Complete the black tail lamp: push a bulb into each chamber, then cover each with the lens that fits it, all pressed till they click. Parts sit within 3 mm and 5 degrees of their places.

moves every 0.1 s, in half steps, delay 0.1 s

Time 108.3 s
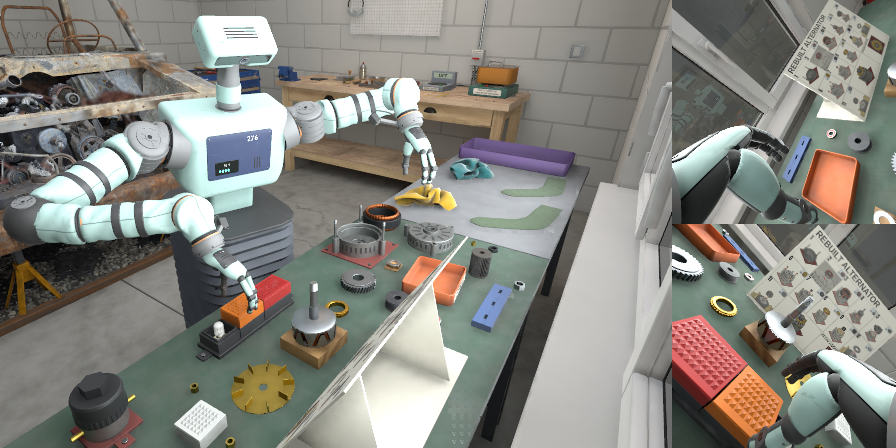C526 R450630427501600500583500444075t513496604i518583605m504583605e357587430 L550584491500600500448500585063t513499605i520423606m506423606e550551584

R494480399500498500500
R492490397500498500500
R492494397497498500500
R492496397497496500500
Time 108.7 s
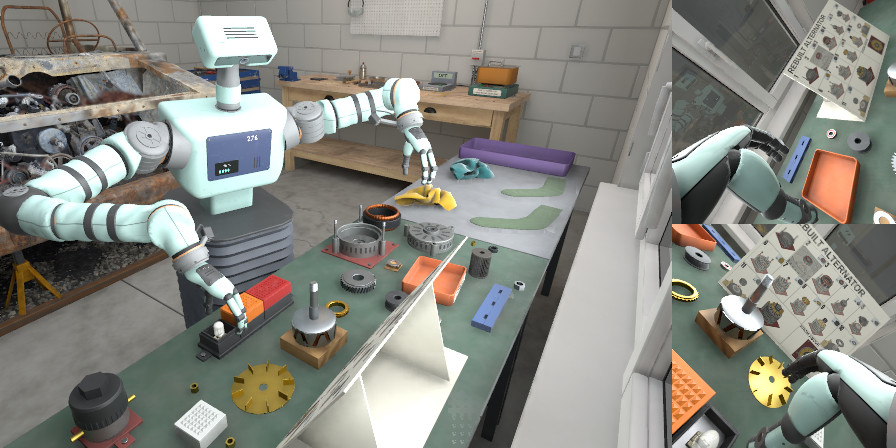C526 R449627404501600501584500445076t513495604i518583605m504583605e355582429 L550584491500600500448500585063t513499605i520423606m506423606e551551584

R492500397
R492508397499498501500
R495516400499498501500
R494528412497498500500
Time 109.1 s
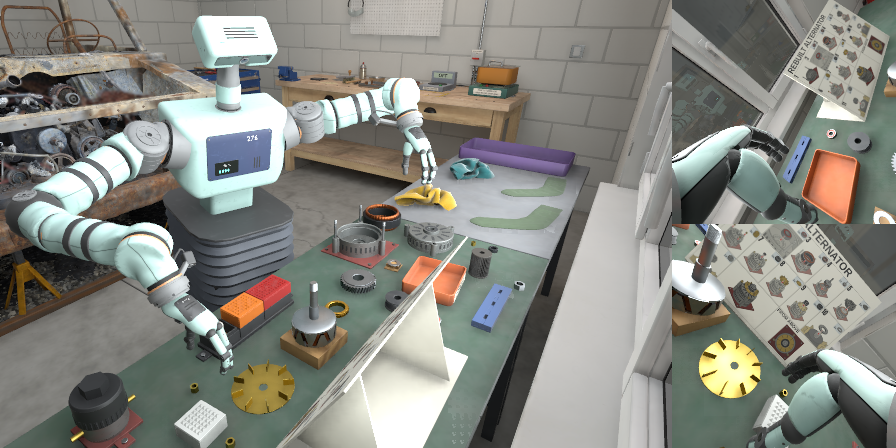C526 R448628381500600501585501447076t513495604i518583605m504583605e361583427 L550584491500600500448500585063t513499605i520423606m506423606e551551584

R494540430497498500500
R497544457
R498538483
R499522499
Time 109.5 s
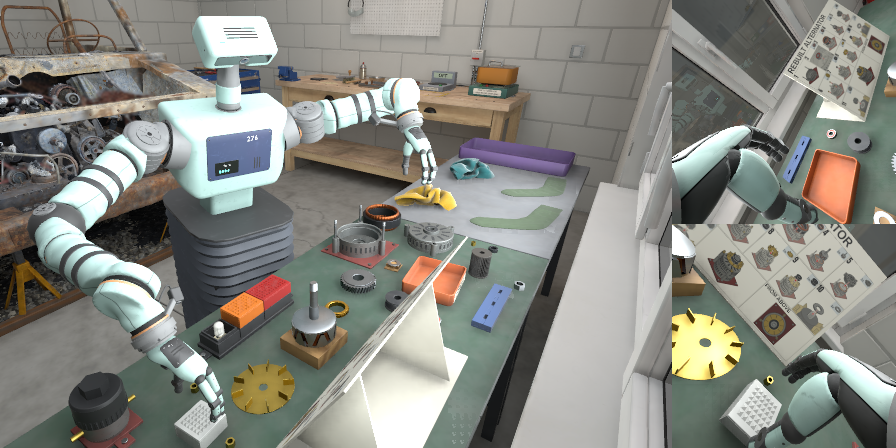C526 R447637368500600501586500448076t513495604i518583605m504583605e370588426 L550584491500600500448500585063t513499605i520423606m506423606e550551584

hold
hold
hold
R499520501t500504500i500496500m500497500
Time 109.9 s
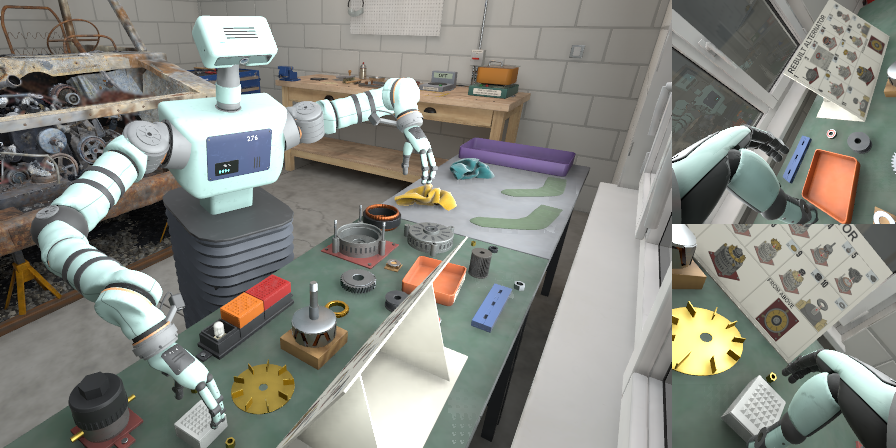C526 R447639368500600500586500448076t513495604i518583605m504583605e371590427 L550584491500600500448500585063t513499605i520423606m506423606e550551584

R497540503t500506501i500496501m500499500
R498540504t500518501i499489501m500494500
R500530503t500503500i500498500m500499500
R499516501t500511500i500493500m500496500
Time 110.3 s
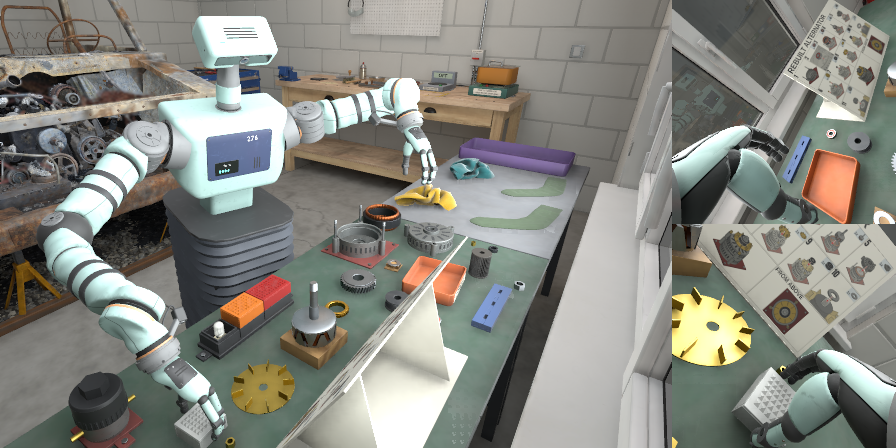C526 R447646368500600500586500448060t513505605i518576606m504580605e372593427 L550584491500600500448500585063t513499605i520423606m506423606e550551584

Rt500492499i500505499m500501500
hold
R498496504t500491499m500501500
Rt500496500
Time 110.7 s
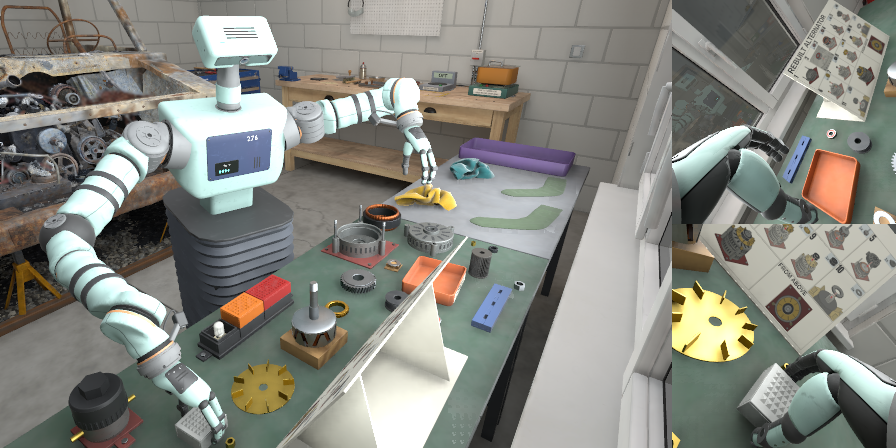C526 R447648368500600500586500448066t513501605i518579605m504580605e372594428 L550584491500600500448500585063t513499605i520423606m506423606e550551584

Rt500499500
Rt500504500i500496500m500497500
Rt500505500i500494500m500495500
Rt500505500i500494500
Rt500505500i500494500m500495500
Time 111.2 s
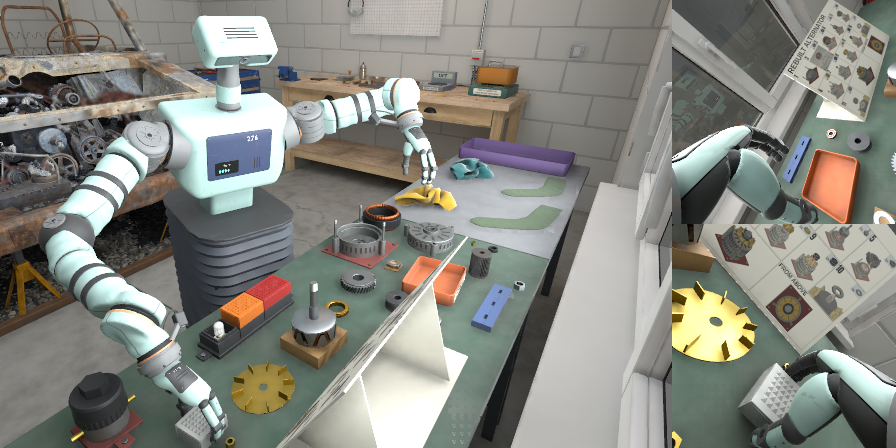C526 R447648368500600500586500448060t513502605i518575605m504576605e372594428 L550584491500600500448500585063t513499605i520423606m506423606e550551584

Rt500505500i500494500m500495500
Rt500505500i500494500m500495500
Rt500499500i500499500m500498500
Rt500511500i500494500m500498499
Rt501522498i500487499m500495499
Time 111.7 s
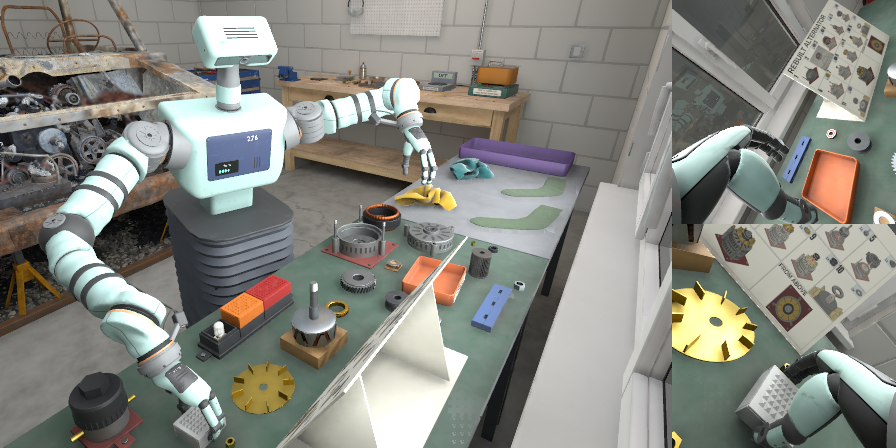C526 R447648368500600500586500448056t513503604i518571605m504572605e372594428 L550584491500600500448500585063t513499605i520423606m506423606e550551584

Rt502531496i500482498m500492499
Rm500491499
Rt502529495i499480497m500489498
hold
hold
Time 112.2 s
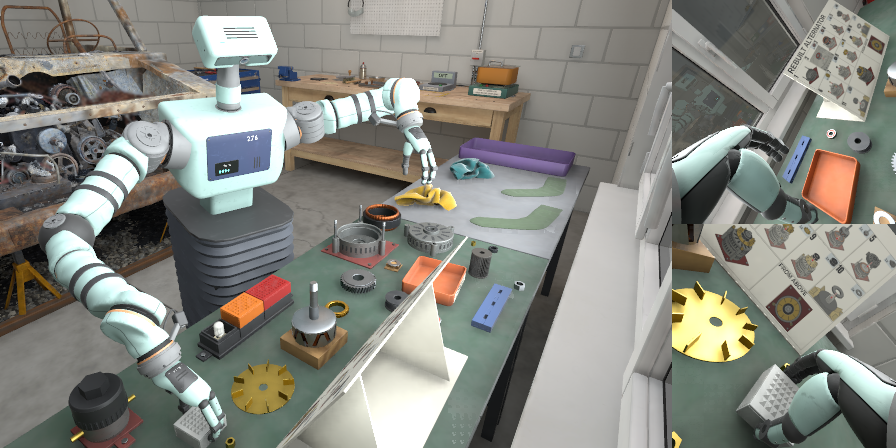C526 R447648368500600500586500448053t513507605i518571605m504572605e372594428 L550584491500600500448500585063t513499605i520423606m506423606e550551584

R499476501
R500452503
R499430508
R496416517500502500500
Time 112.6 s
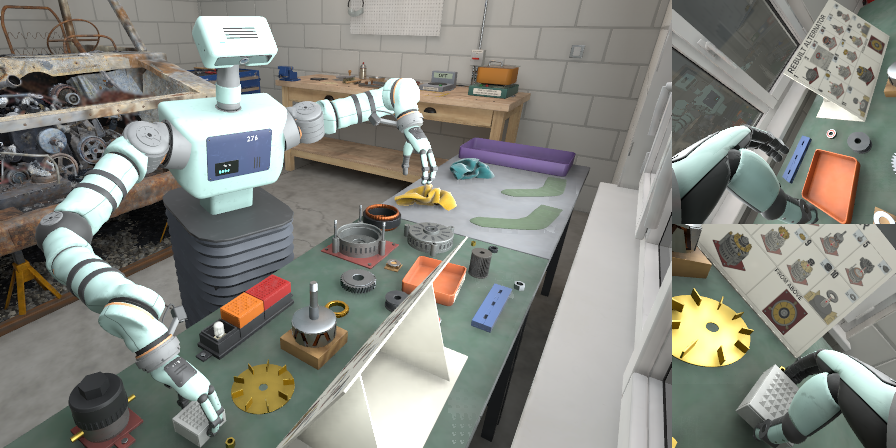C526 R447643368500600500586500448052t513507605i517571605m504572605e371592427 L550584491500600500448500585063t513499605i520423606m506423606e550551584

R493418541500504500500
R492434566
R491456583500502500500
R489474593501504499500
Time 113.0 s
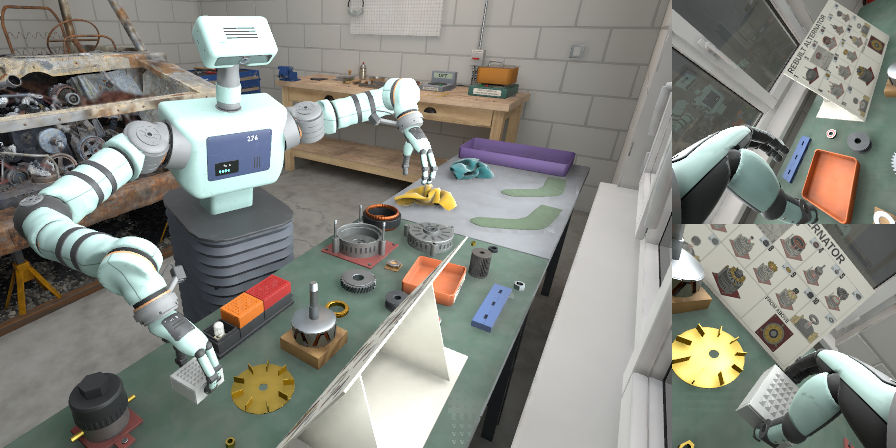C526 R446627376500600499585500447052t513507605i517571605m503572605e363584427 L550584491500600500448500585063t513499605i520423606m506423606e550551584

R488486598
R488494598503502500500
R488500598
R490506597503502500500
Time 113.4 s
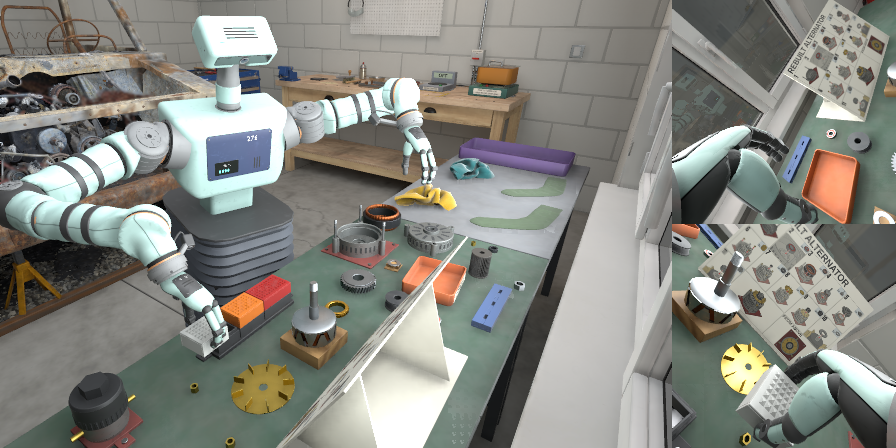C526 R443624397500600499583499445052t513507605i517571605m503572605e352579430 L550584491500600500448500585063t513499605i520423606m506423606e551551584

R490512591503504500500
R491520577
R494526551
R496528525500500500500
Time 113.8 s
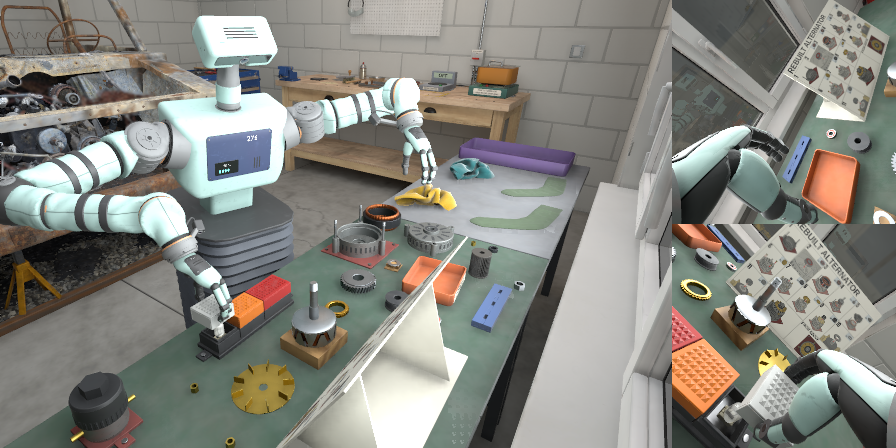C526 R442627416500600500582499443052t513507605i517571605m503572605e348578432 L550584491500600500448500585063t513499605i520423606m506423606e551551584

R498518510
hold
hold
hold
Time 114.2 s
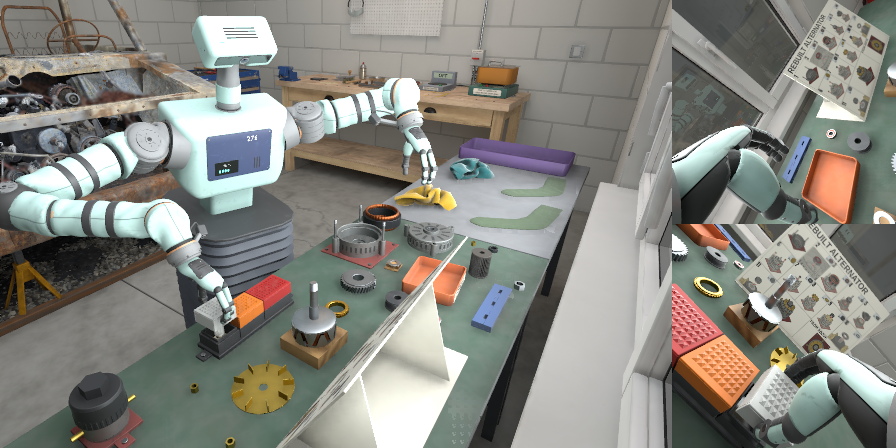C526 R441631419500600500582500443052t513507605i517571605m503572605e347581433 L550584491500600500448500585063t513499605i520423606m506423606e551551584

R500498500503500500500
R501500499504502499500
R501508501
R501518504
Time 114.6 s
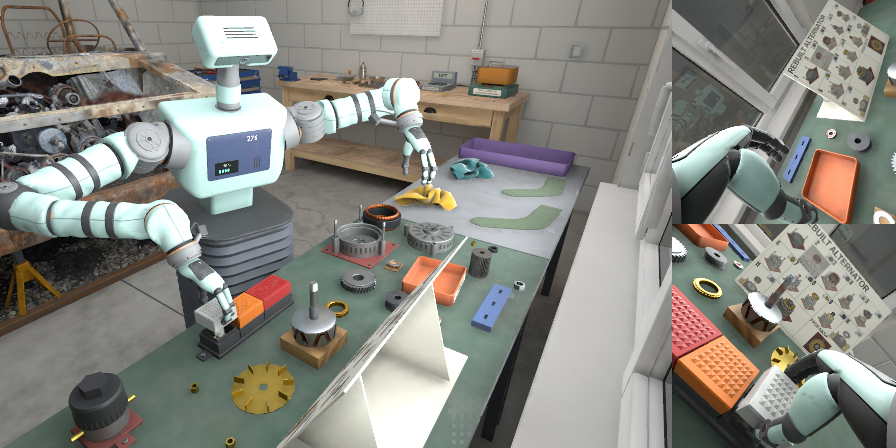C526 R442632419501600502581500442052t513507605i517571605m503572605e348581433 L550584491500600500448500585063t513499605i520423606m506423606e551551584

R501524504
R500524503
R499518501
R499510501
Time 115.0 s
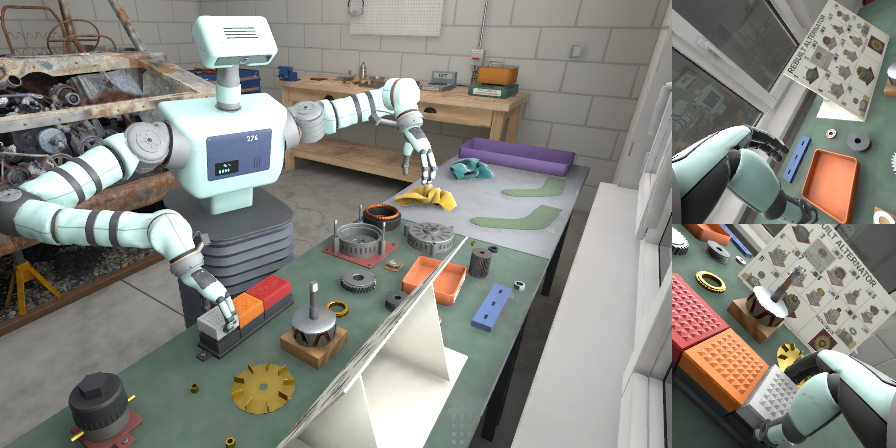C526 R442637419501600502581500442052t513507605i517571605m503572605e348585433 L550584491500600500448500585063t513499605i520423606m506423606e551551584

R497506503t500528495m500490499
R499504501
hold
hold
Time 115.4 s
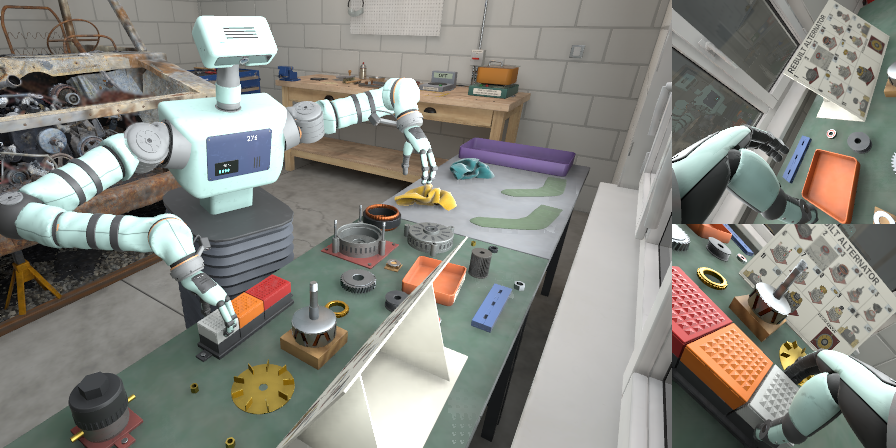C526 R442639419501600502581500442052t512507605i517571605m503572605e348586433 L550584491500600500448500585063t513499605i520423606m506423606e550551584

R499504501t502533492i500477496m500488498
R499510501t503541488i500472494m501485497
R499516501t503542487i500471493
R499522501
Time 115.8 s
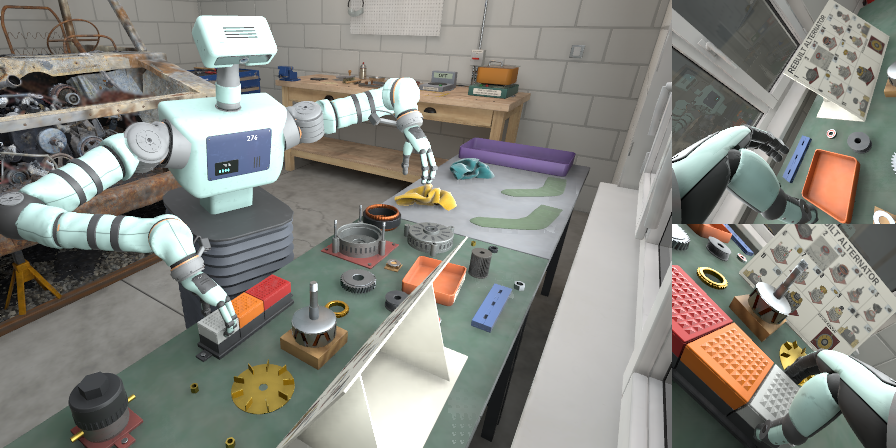C526 R442640419501600501581500442052t512507604i518571605m504571605e348586433 L550584491500600500448500585063t513499605i520423606m506423606e551551584

R499526501t504543487m500485497
R499530501
hold
hold
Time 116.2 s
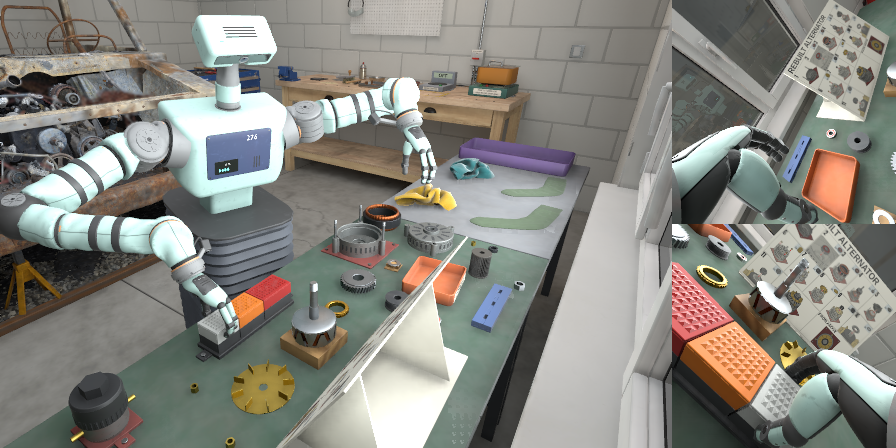C526 R442640419501600501581499442052t512506604i518569605m503570604e349588433 L550584492500600500448500585063t513499605i520423606m506423606e551551584

hold
hold
R497518503
R497508503
R497498503 L499496499
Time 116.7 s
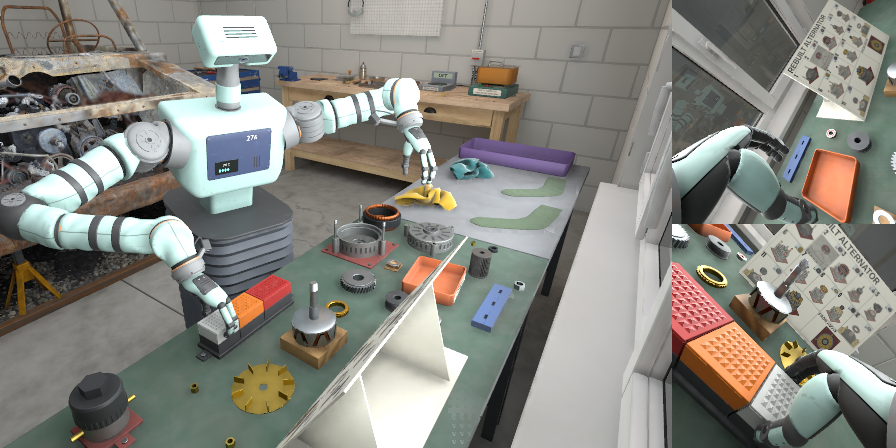C526 R442640419501600501581500442052t512506604i518569605m504570604e349587433 L550584491500600500448500585063t513499605i520423606m506423606e551552583

R497492503
R497492503
R497492503
hold
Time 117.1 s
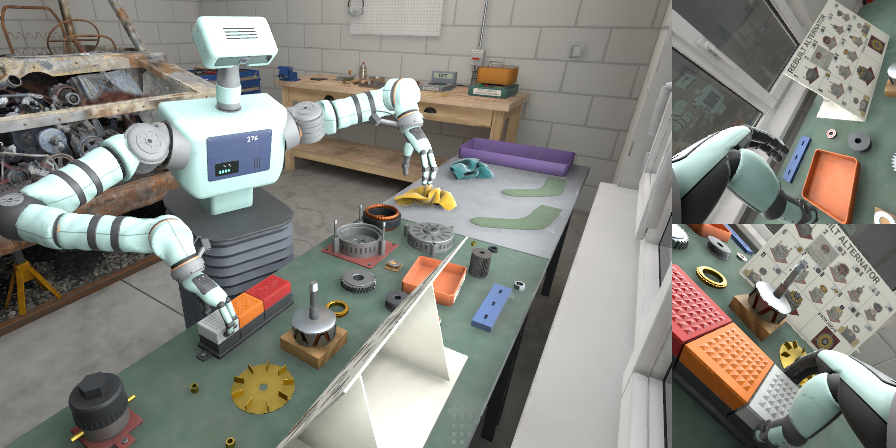C526 R442640419501600502581500442052t513506604i518570605m504571605e348587433 L550584491500600500448500585063t513499605i520423606m506423606e551551584

hold
Rt502534493i499479496m500489498
Rt500512500i500493500m500496500
Rt500499500i500501500m500501500
Rt500499500i500501500m500501500
Rt500498500i500501500m500502500
Ri500501500m500502500
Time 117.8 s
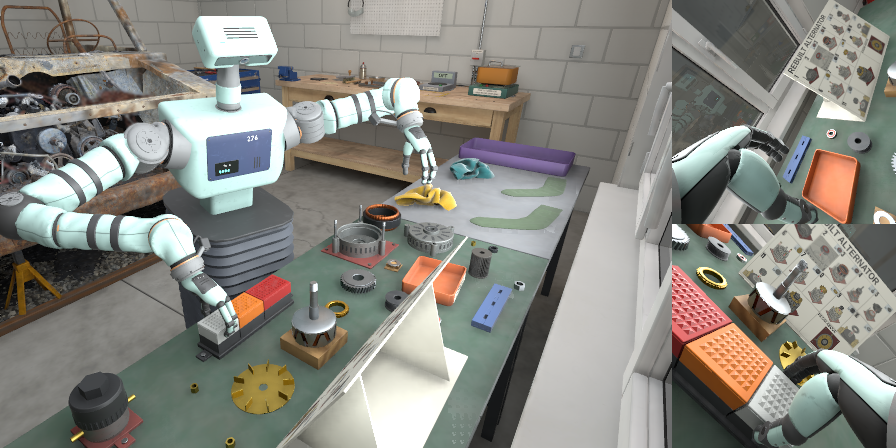C526 R442639419501600502581500442056t513504604i518572605m504573605e348586433 L550584491500600500448500585063t513499605i520423606m506423606e550551584

Rt500494499i500505500m500505500
Ri500508500m500507500
Rt500498500i500506500m500504500
Ri499501500m500501500
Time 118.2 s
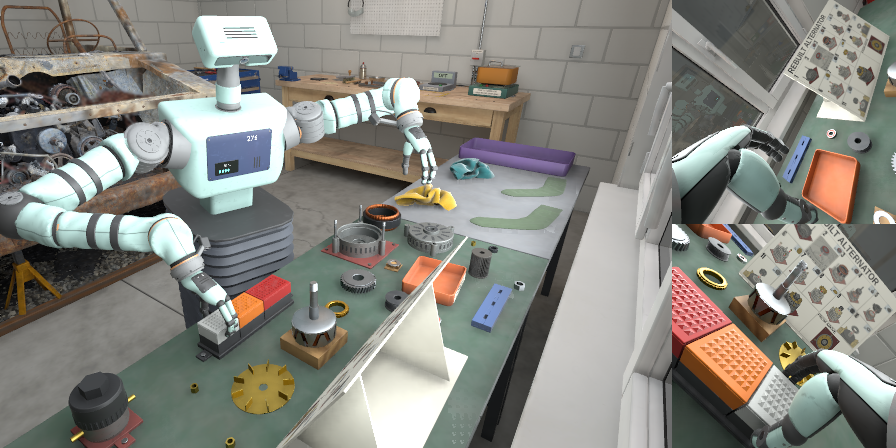C526 R442639419501600502581500442065t513500604i518577605m504577605e348586433 L550584491500600500448500585063t513499605i520423606m506423606e550551584

Rt500502501i499498500m500498500
hold
Rt500502500
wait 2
R499472501t500497500i500503500m500503500
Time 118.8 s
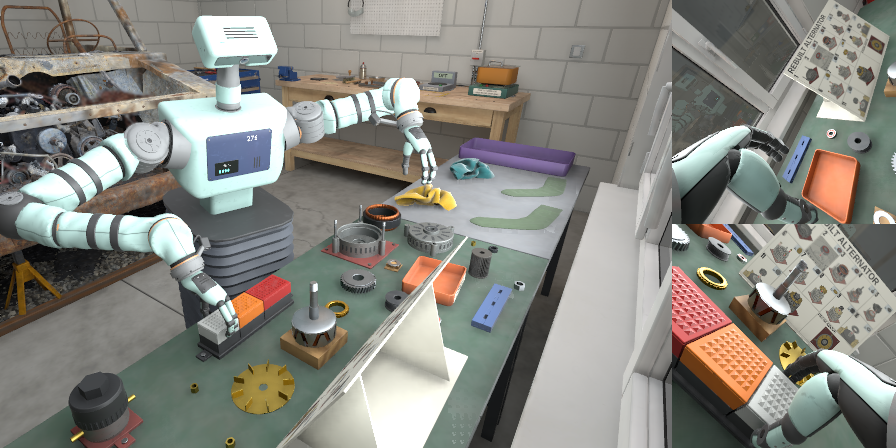C526 R442639419501600502581500442064t513502604i517578605m504577605e348586433 L550584491500600500448500585063t513499605i520423606m506423606e550551584

R497446503t500492500i500507500m500508500
R487422501m500507500
R473408497
R448418492
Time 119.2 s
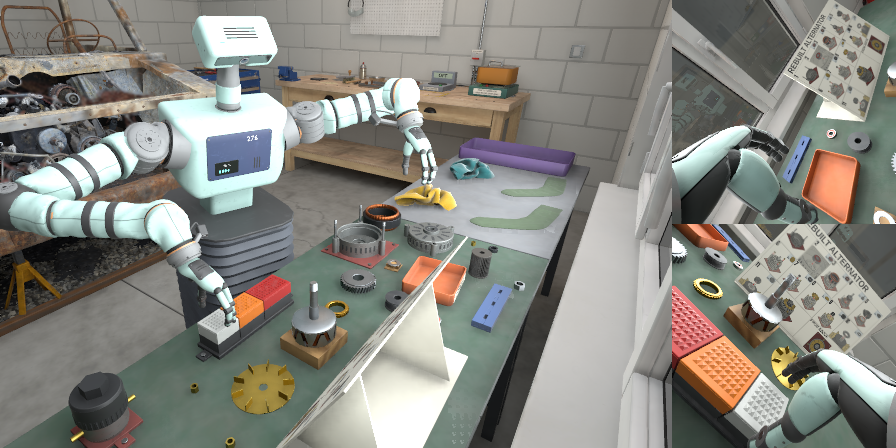C526 R441629419501600502581500442076t512495605i518584605m504584605e347579433 L550584491500600500448500585063t513499605i520423606m506423606e550551584

R424436487
R412456485
R413474486
R428484488
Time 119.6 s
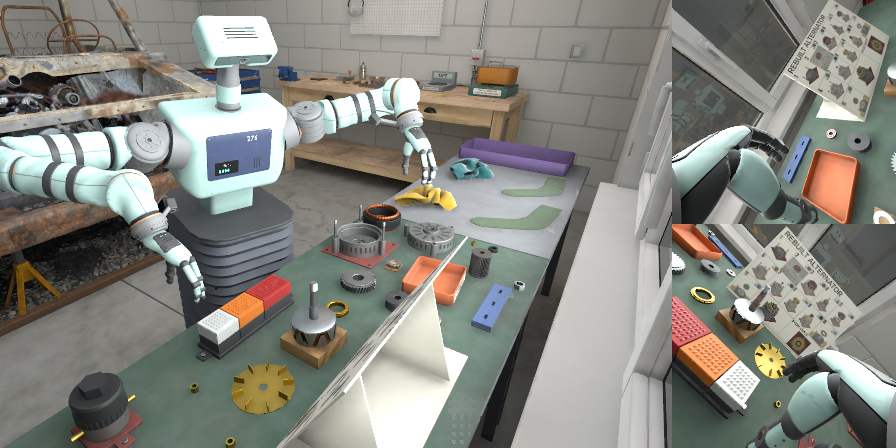C526 R426615416501600501581500442079t512494604i518585605m504585605e334558442 L550584491500600500448500585063t513499605i520423606m506423606e550551584

R450488491
R473494497
R490498501
hold
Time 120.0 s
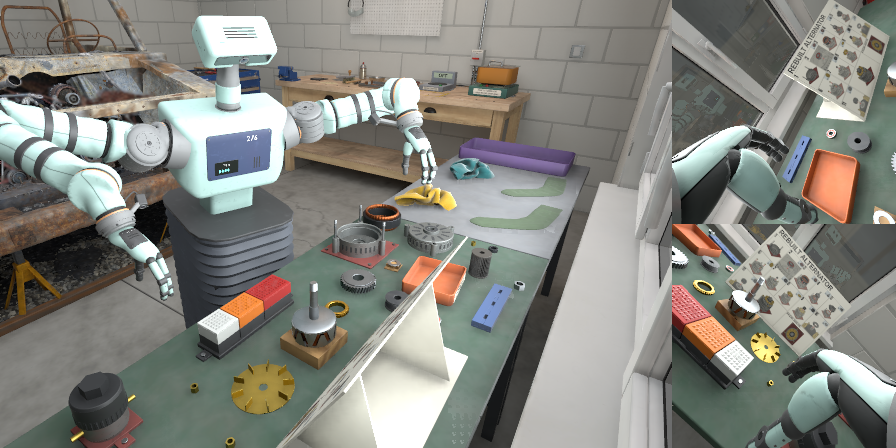C526 R415613414501600502581500442079t512494604i518585605m504585605e330543451 L550584491500600500448500585063t513499605i520423606m506423606e551551584

hold
R499496501
hold
hold
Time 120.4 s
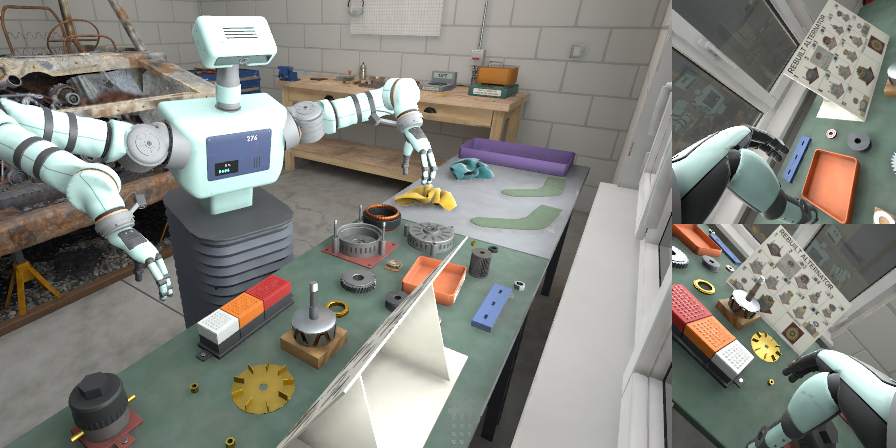C526 R415613414501600502581500442079t512494604i518585605m504585605e330543452 L550584491500600500448500585063t513499605i520423606m506423606e551551584

hold
hold
hold
hold
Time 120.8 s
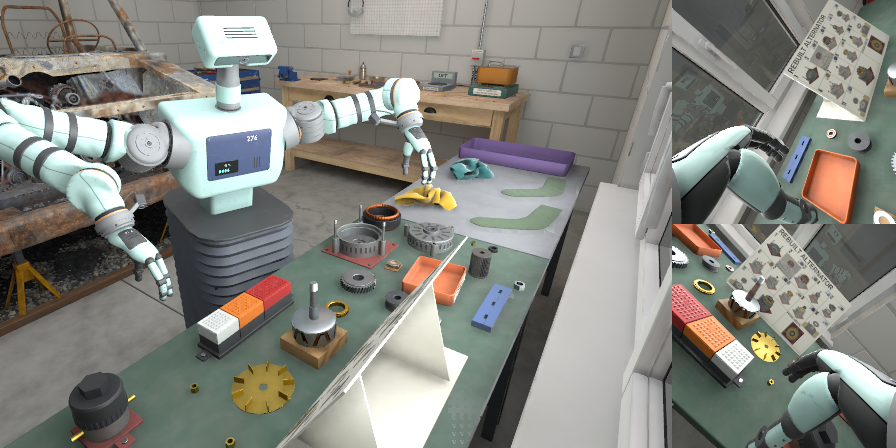C526 R415613414501600502581500442079t512494604i518585605m504585605e330543451 L550584491500600500448500585063t513499605i520423606m506423606e551551584

done
